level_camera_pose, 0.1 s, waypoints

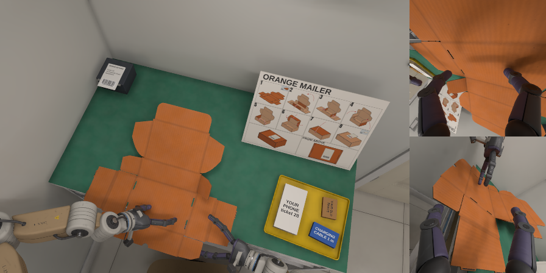R 11 1056 110, -86 20 47, 21 -70 69, 126, tips 0 -75 146, 0 74 147. L -150 1055 185, 53 80 29, -82 38 43, 101, tips 0 59 146, 0 -59 146. Base. Camera 1896, 0 91 41, 100 0 0
R503764277414520547521430569126t500500500i500500500 L462764296553580529418538543101t500500500i500500500 B500500500

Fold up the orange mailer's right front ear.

R499764278415519549525432569126i500501500 L463766296553580529419538544102t500502500 B500500499
